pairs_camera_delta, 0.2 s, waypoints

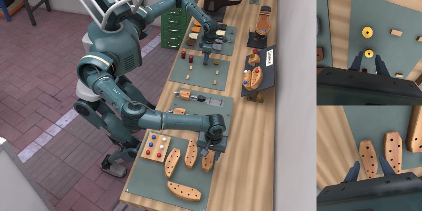R 212 208 1179, 1 67 74, -96 -21 20, 57. L 275 -267 1612, 1 67 74, -28 71 -64, 37. Base. Camera 1058, -1 -67 -74

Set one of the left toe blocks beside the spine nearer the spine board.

R: position x=+0 y=+11 z=+12 rotation rx=+0.0 ry=-0.1 rz=+0.0 | L: position x=+0 y=+0 z=+0 | base forward=+0 left=+0 turn_left=+0.0
